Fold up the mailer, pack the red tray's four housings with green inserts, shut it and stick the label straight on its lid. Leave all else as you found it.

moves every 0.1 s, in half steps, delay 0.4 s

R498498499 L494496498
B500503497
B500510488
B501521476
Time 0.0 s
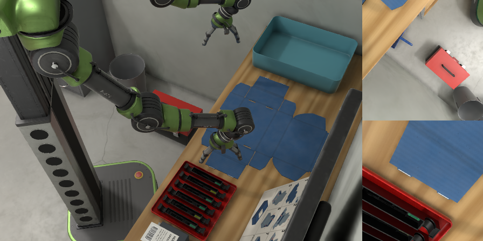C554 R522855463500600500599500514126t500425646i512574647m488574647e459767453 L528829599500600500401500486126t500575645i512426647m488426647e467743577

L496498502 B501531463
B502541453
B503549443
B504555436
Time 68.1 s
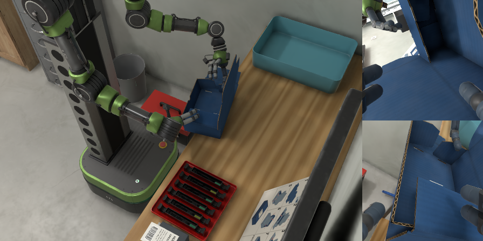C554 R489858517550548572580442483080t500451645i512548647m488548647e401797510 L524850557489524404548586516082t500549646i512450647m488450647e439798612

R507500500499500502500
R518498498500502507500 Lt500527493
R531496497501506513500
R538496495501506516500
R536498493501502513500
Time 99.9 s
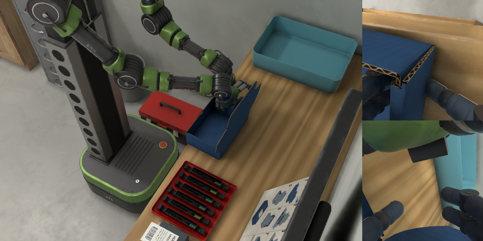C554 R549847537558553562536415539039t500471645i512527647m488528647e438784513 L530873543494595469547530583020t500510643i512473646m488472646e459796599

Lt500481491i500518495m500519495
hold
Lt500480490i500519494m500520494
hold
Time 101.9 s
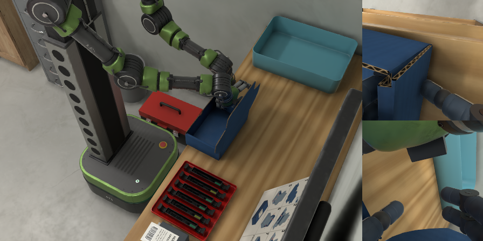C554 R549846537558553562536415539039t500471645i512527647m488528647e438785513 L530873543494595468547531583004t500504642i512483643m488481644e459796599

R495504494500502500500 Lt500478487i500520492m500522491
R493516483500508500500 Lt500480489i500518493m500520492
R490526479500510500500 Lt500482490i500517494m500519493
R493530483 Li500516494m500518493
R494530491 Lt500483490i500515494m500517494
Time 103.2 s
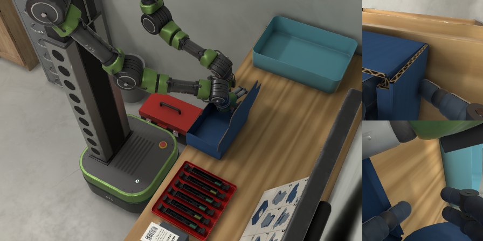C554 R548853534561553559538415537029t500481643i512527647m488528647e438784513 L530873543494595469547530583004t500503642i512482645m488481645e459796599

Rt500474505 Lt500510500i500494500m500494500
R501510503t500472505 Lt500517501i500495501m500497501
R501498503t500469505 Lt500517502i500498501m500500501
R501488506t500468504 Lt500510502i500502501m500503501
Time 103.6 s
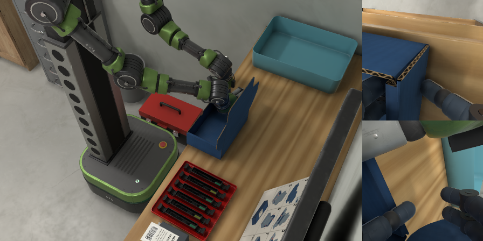C554 R548855534561553559538415537027t500484642i512527647m488528647e439784513 L529873543494595468547530583009t500506643i512480645m488479645e459796599

R502478508t500469503 Lt500503501i500503501
R500470507t500472501 L500498500i500502501
R498462506t500477500
R485464480508496496500t500484500 L496482495512504496500t500501500i500498500m500498500
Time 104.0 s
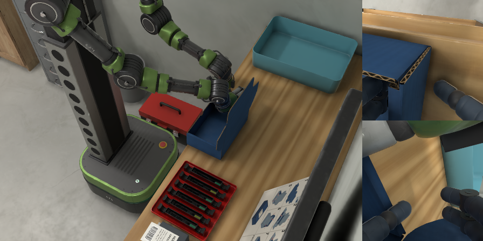C554 R548853535561553559538415537033t500478645i512527647m488528647e439784513 L529873543494595468547530583030t500522644i512476646m488476646e459796599

R462472435520490492500t500493500 L494452488537510489500
R441484391515482493500t500503499i500499500m500499500 L496426485537514496500t500504501i500496500m500496500
R428496368491474499500t500506499 L501412488512514518500
R422504363463472508500t500508499i500498500m500497500 L509424501474506541500t500504500i500496500m500496500
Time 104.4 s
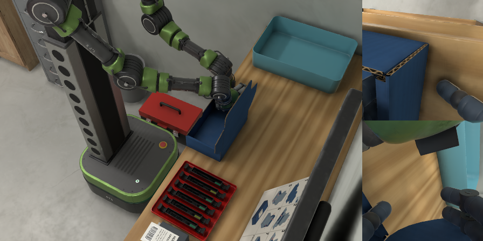C554 R549848535560553559538415537056t500454647i512527647m488528647e438785513 L530873542494595469547530583029t500523645i512478647m488478647e459796599

R421510365441476518500t500511500 L517450521443496551500t500503500
R420512369434482525500t500511500i500497500m500497500 L521472536428486548500
R419512371432488531500t500512500 L521484544423478537500
R417512370437496534500t500512500i500497500m500497500 L515490537436478526500
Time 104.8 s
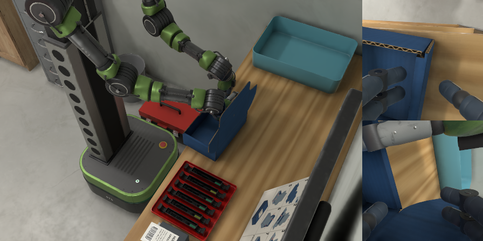C554 R540846520556550566532413538055t500454646i512527647m488527647e432788508 L529863541491598482552520583035t500527646i512474647m488474647e461795595

R417514367442504535500t500503499i500497499 L510494524456484514500
R418520365447508534500t500508498i500491498m500491498
R420530367452510530500t500506500i500498500m500498500
R424540367457504531500t500504500
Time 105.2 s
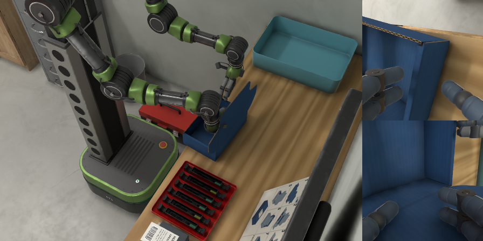C554 R527849499541576550537436567040t500467646i512524647m488524647e428789505 L532858545470580448537560571040t500529646i512472647m488472647e465795600

R427548369460494533500t500503501i500502501
R442546377466488535500t500503499i500498499m500498499
R460536389473488532500t500509497i500493498m500493498
R483522408479496524500t500501500i500501500m500501500
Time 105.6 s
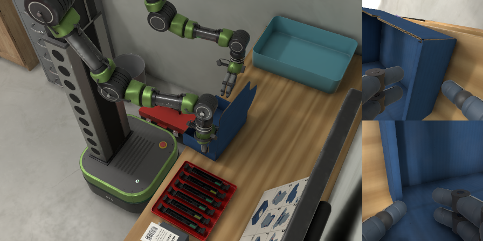C554 R514853478527593526549464579027t500475645i512519646m488519646e426790504 L533857547470571436530571564040t500529646i512472647m488472647e464796603

R503508432483502517500m500502501
R514500456486506510500t500497502
R511496476i500502501
hold
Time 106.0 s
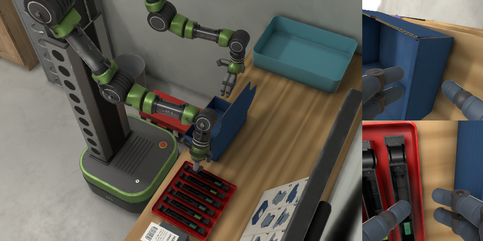C554 R505860459508599511549486586019t500481644i512517645m488517645e428788500 L533857547470571436530571564040t500529646i512472647m488472647e464796603

L497498501
hold
hold
L494498477527508492500
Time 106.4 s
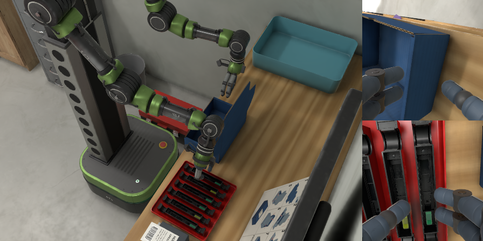C554 R506861451503600504551495586025t500478646i512521647m488520647e435784496 L533857547470571436530571564040t500529646i512472647m488472647e464796603

L490494454556516483500
L486488432578518464500
L484490428583516453500
L486512447560510459500
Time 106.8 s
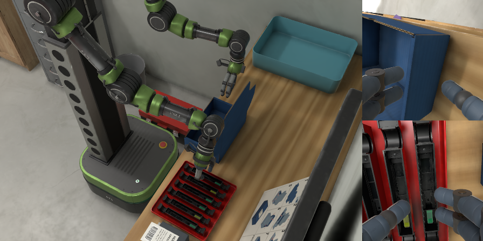C554 R506861451503600503552496585025t500478646i512521647m488520647e436783496 L533857547470571436530571564040t500529646i512472647m488472647e464796603

L491540472
R498498503 L496556492
L499556502t500496500i500504500m500504500
L499538504t500488500i500512500m500512500
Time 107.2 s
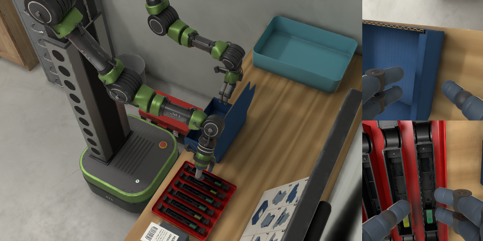C554 R506861451502600503552496586025t500478646i512521647m488520647e436783496 L531857538481594471546535581040t500529646i512472647m488472647e466794595

Lt500488500m500512500
L499506502t500494500i500505500m500505500
Lt500495498i500504499m500504499
Lt500497500i500503500m500504500
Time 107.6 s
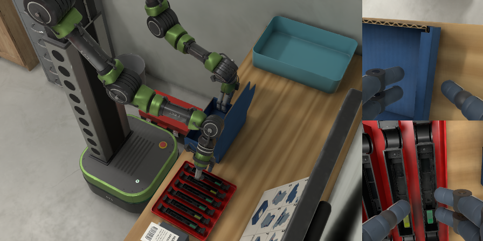C554 R506861451503600503552496585025t500478646i512521647m488520647e436784496 L531865536488597480550524583037t500527646i512474647m488473647e466793591

Lt500495499i500504499m500504499
Lt500491497i500507498m500507498
Lt500500501i500502500m500501500
Lt500497499i500502499m500502499
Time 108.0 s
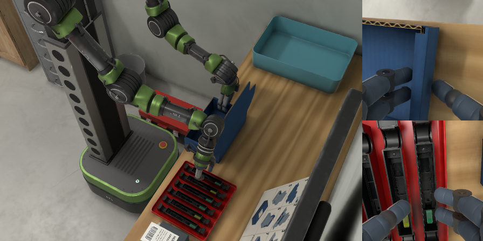C554 R506861451503600503552496585025t500478646i512521647m488520647e436783496 L531867536488597480550524583018t500517645i512482646m488482646e466793591

Lt500493497i500505498m500506498
Lt500487494i500510496m500510496
Lt500490495i500508497m500509497
Lt500491497i500507498m500507498
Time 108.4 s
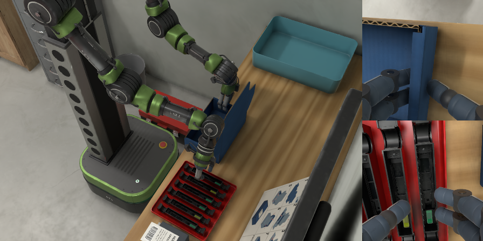C554 R506861451503600503552496585025t500478646i512521647m488520647e436783496 L531867536488597479550524583010t500513645i512486646m488486646e466793591

Lt500491496i500508497m500508497
Lt500490496i500509497m500509497
Lt500489495
hold
Li500509497m500509496
L501498506
L503498509500498500500m500510496
L507498515
L507498517
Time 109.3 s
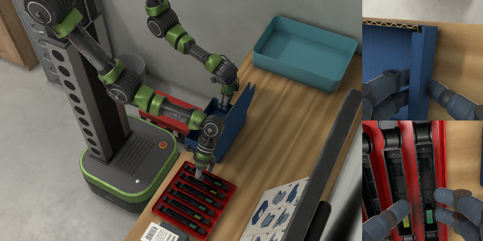C554 R506861451503600503552496585025t500478646i512521647m488520647e436783496 L531867536488597480550524583005t500511644i512488645m488489645e466793591

L511498520500498500500
L510500521
L509500518
L506498516t500491496i500507497m500507497
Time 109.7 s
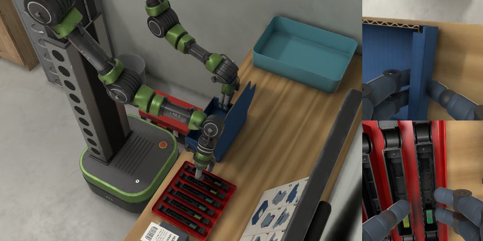C554 R506861451503600503552496585025t500478646i512521647m488520647e436783496 L532867537488597480549524584005t500511644i512489645m488489645e466793591

L505498511t500497499i500502499m500503499
Lt500501500i500499500m500499500
Lt500502500i500498500m500498500
Lt500503500i500497500m500497500
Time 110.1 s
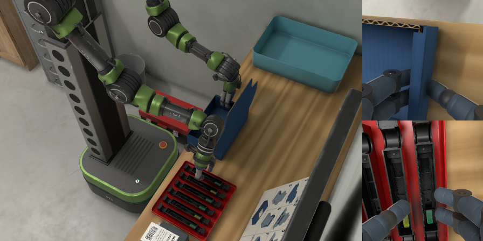C554 R506861451503600503552496585025t500478646i512521647m488520647e436783496 L533867540488597479549524584005t500511644i512489645m488489645e466793592

Lt500504500i500496500m500496500
Lt500509501i500492501m500492501
Lt500509501i500492501
Lt500507501m500494501
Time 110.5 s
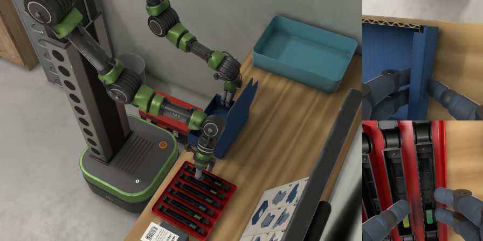C554 R506861451503600503552496585025t500478646i512521647m488520647e436783496 L534867541488597479549524584009t500513644i512487646m488487646e466793592

hold
Lm500498500
hold
L497492501t500503500i500498500m500497500
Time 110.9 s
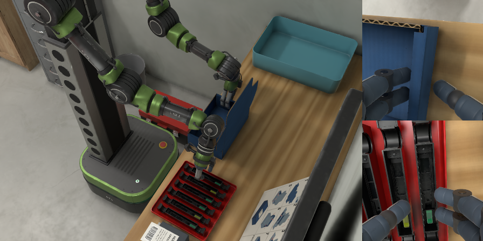C554 R506861451503600503552496585025t500478646i512521647m488520647e436783496 L534867541488597479549524584024t500521645i512480646m488480646e466793592

L496462499506502502500m500498500
L494432501507502507500t500505500i500495500m500496500
L497434518480496522500i500496500
L498458538443488536500i500496500m500496500
L497484554418480538500m500498500
L497496554412474532500
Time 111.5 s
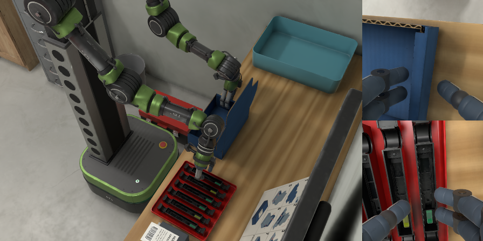C554 R506861451503600503552496585025t500478646i512521647m488520647e436783496 L534866541488597480549523584031t500525645i512477646m488476647e466793592

L497496539433478519500
hold
hold
hold
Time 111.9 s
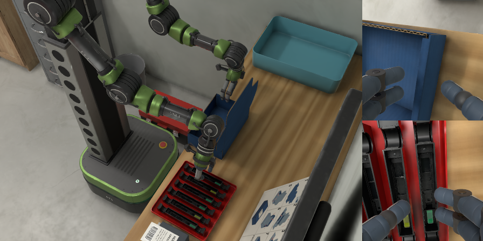C554 R506861451503600504552496585025t500478646i512521647m488520647e436783496 L533858544475588461540546579039t500528645i512472646m488473647e466794598

hold
hold
R503518507
R508536510
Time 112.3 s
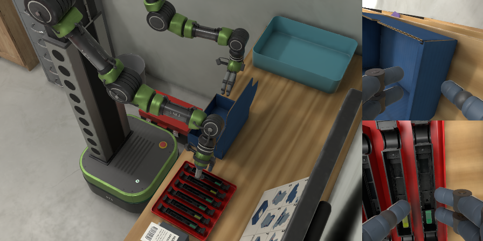C554 R506861451503600503552496585025t500478646i512521647m488520647e436783496 L533857549472571435528571565039t500529645i512472646m488472647e463796604

R509546511
R507542507
R502536504
R499528502
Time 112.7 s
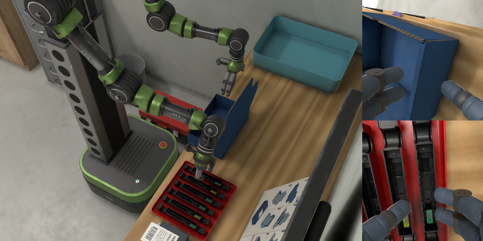C554 R506861451503600503552496585025t500478646i512521647m488520647e436783496 L533857549472571435527571565039t500529645i512472646m488472647e463796604

R497518501
hold
hold
Rt500505500i500495500m500496500
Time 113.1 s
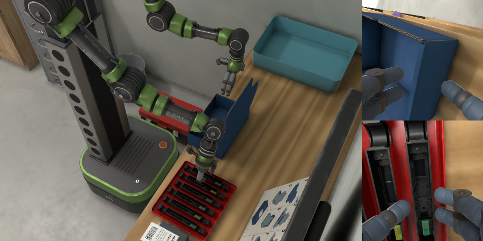C554 R508868452502600503552496586025t500478646i512521647m488520647e440780495 L533857549472571435527571565039t500529645i512472646m488472647e463796604

Rm500495500
Rt500505500i500494500m500495500
Rt500502499i500498499m500498499 L499500502
Rt500506497i500496498m500496498
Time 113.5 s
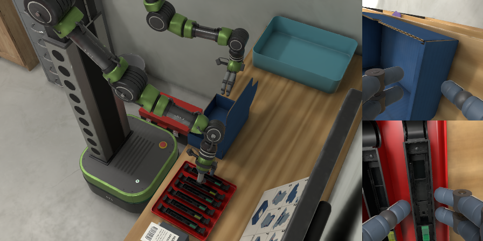C554 R508871452503600503552496585025t500478646i512521647m488520647e442779495 L533857549472571435527571565039t500529645i512472646m488472647e463796604

Rt500510496i500493497m500493497
R497496501
R497490501t500510497i500492498
R497482501
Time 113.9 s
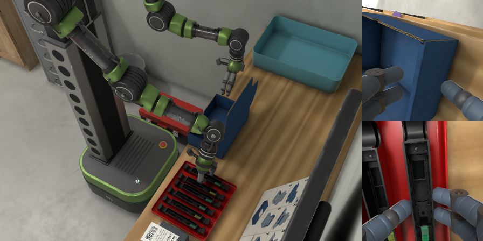C554 R508871452503600503552496585021t500480646i512518647m488518647e442779495 L533857549472571435527571565039t500529645i512472646m488472647e463796604

R499462502
R497448501i500492497m500492498
R497452501
hold
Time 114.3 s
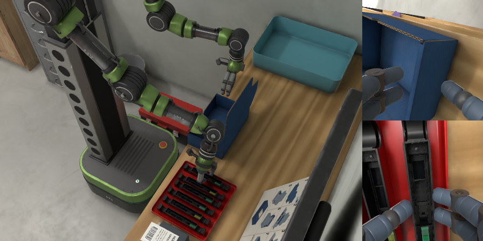C554 R508870452503600503552496586019t500482645i512518647m488518646e441780495 L533857549472571435527571565039t500529645i512472646m488472647e463796604

hold
hold
hold
hold
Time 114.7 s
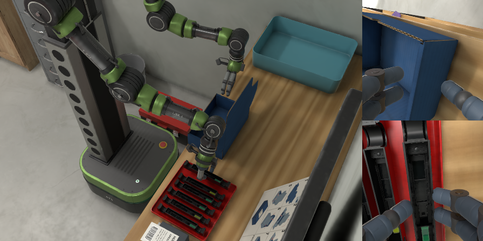C554 R508864452503600503552496585019t500482645i512518647m488518647e439782496 L533857549472571435527571565039t500529645i512472646m488472647e463796604

R471482538501510498500
R445468576499520497500
R427456612497520498500 L497498501
R429452631495510497500
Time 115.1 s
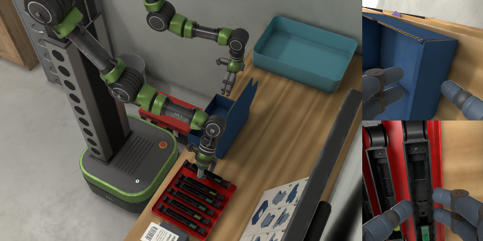C554 R508863452503600503552496586019t500482645i512518647m488518647e438782496 L533857549472571435527571565039t500529645i512472646m488472647e463796604

R445446639495490497500
R465442641494468498500
R498446630494444498500
R526454613494426498500
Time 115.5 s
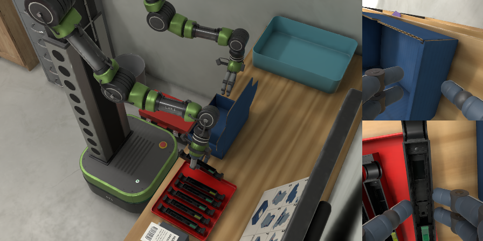C554 R501859463504600502559496581019t500482645i512518647m488518647e429788502 L533857549472571435527571565039t500529645i512472646m488472647e463796604

R551468596494416498500
R565478586493414500500
R576488584493414500500
R581496583491414499500
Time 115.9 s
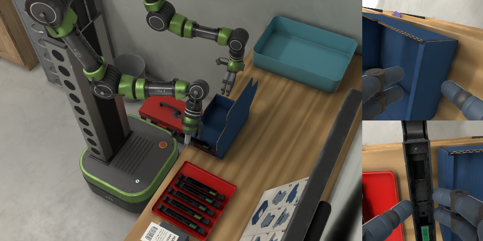C554 R497850485505600499543498590019t500482645i512518647m488518647e416794511 L533857549472571435527571565039t500529645i512472646m488472647e463796604

R585512581491414499500
R583528574492414497500
R570548561492414497500
R555564543492414497500
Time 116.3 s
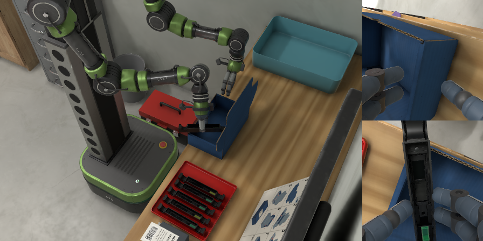C554 R508847498506600498498502600019t500482645i512518647m488518647e417794516 L533857549472571435527571565039t500529645i512472646m488472647e463796604

R540574523491412499500
R531576507490414500500
R521572498493426500500
R515564493494442498500
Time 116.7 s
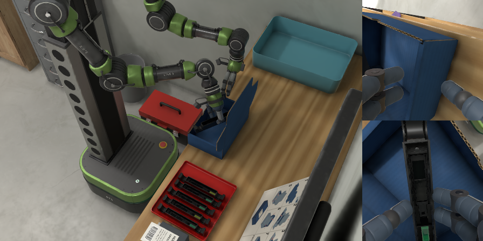C554 R521852509507600496453507588019t500482645i512518647m488518647e422792519 L533857549472571435527571565039t500529645i512472646m488472647e463796604

R507552493
R501540496
R497526498
Rt500507498i500494498m500494498
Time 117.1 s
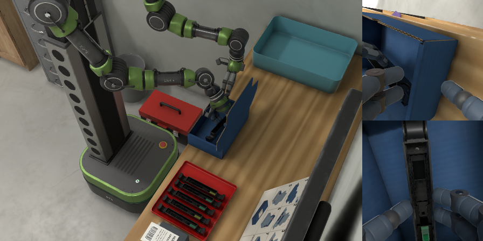C554 R526864511508600495420510559019t500482645i512518647m488518647e423792518 L533857549472571435527571565039t500529645i512472646m488472647e463796604

Rt500502499i500498499m500498499
Rt500499500i500501500m500501500
Rt500498500i500502500m500502500
Rt500497500i500503500m500503500
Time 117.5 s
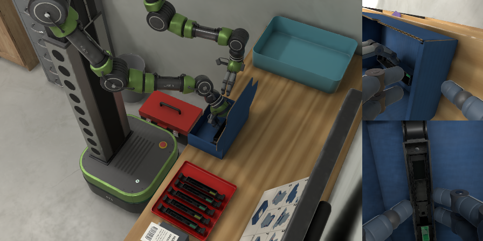C554 R527870511509599495414511550019t500482645i512518647m488518647e423792518 L533857549472571435527571565039t500529645i512472646m488472647e463796604

Rt500498500
hold
hold
R498496499
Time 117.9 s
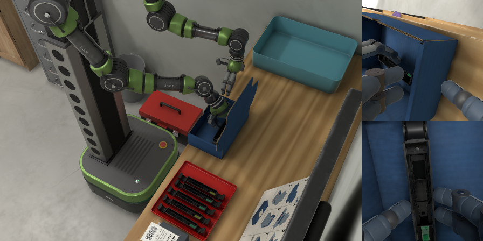C554 R527870510510599495414511550023t500479646i512520647m488520647e423792518 L533857549472571435527571565039t500529645i512472646m488472647e463796604

R498484499
R495470494500506500500
R472454471493528495500
R449444443488552492500
R440438415489576488500
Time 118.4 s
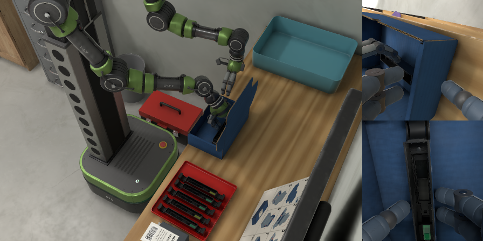C554 R527870510510599495414511550026t500478646i512522647m488522647e423792517 L533857549472571435527571565039t500529645i512472646m488472647e463796604

R447434398494588484500i500499500
R458436388503594482500
R463444385510596482500
R462460379517596483500
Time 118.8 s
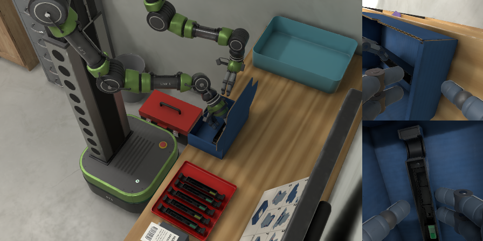C554 R522864505510599490423514562026t500478646i512522647m488522647e419793517 L533857549472571435527571565039t500529645i512472646m488472647e463796604

R459478372520594485500
R453500368521590488500
R451514364518584491500m500499500
R452522362517574500500
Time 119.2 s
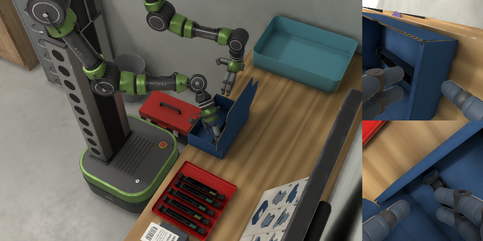C554 R515854488513598486464518592026t500478646i512521647m488522647e415795515 L533857549472571435527571565039t500529645i512472646m488472647e463796604

R455526362518562510500
R458526364517554517500
R462524369519546518500
R466520387517538514500
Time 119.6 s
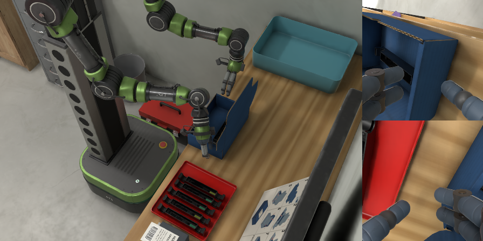C554 R508854468515598490512508599026t500478646i512521647m488521647e417794510 L533857549472571435527571565039t500529645i512472646m488472647e463796604

R470514406514530507500
R476510430509522504500
R479506449506516502500
R487504469
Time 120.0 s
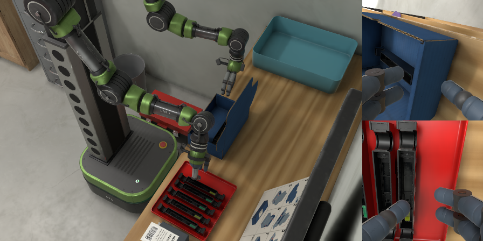C554 R502859447505600498540500592026t500478646i512521647m488521647e426789500 L533857549472571435527571565039t500529645i512472646m488472647e463796604

R491502484
hold
R498498499
R499498502500500500500
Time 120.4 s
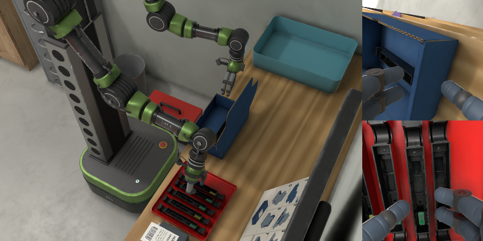C554 R498861436503600503551496586026t500478646i512521647m488521647e432785492 L533857549472571435527571565039t500529645i512472646m488472647e463796604

R499498502
R499500502t500504500i500496500m500496500
R502514501t500503499i500498499m500497499
R506528502t500503500i500497500m500497500
R506536502t500503499i500498499m500498499
R505534503t500506498i500496499m500496499
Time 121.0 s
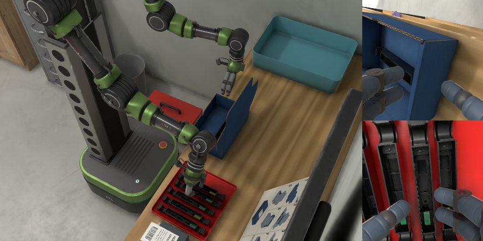C554 R497861434503600503552496585026t500478646i512521647m488521647e432784490 L533857549472571435527571565039t500529645i512472646m488472647e463796604

R503528502t500501500i500499500m500499500
R501524503t500501500i500499500m500499500
R499516502t500498501i500501501
R499508502t500496501i500504501m500504501
